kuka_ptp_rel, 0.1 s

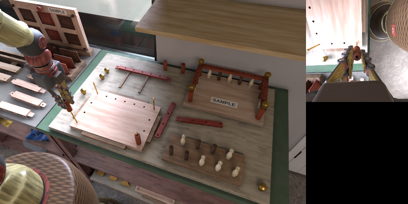R joints 1 -12 37 120 0 35 104, 392 -8 990, 0 0 -100, -96 26 0, 19. Torso joints 248. Camera -93 -439 1623, 62 11 -77, 11 -99 -5

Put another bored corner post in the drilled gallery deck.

PTP_REL {A1 0.02, A2 0.28, A3 0.32, A4 -0.01, A5 0.00, A6 -0.61, A7 -0.02}
GRIP(9.6)
